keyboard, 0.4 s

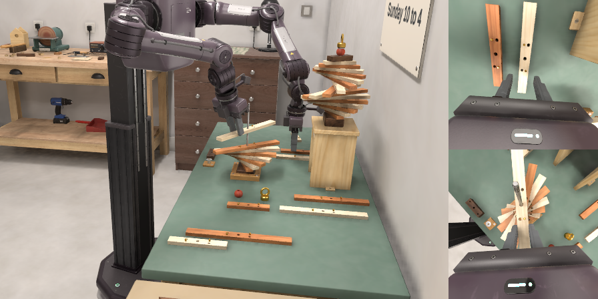R 52 457 1427, 26 93 27, 73 0 -69, 23. L 274 574 1621, 0 100 0, -13 0 -99, 44. Base. Camera 627, 1 34 94, 100 -2 0

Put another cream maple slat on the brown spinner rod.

R> f36 x22
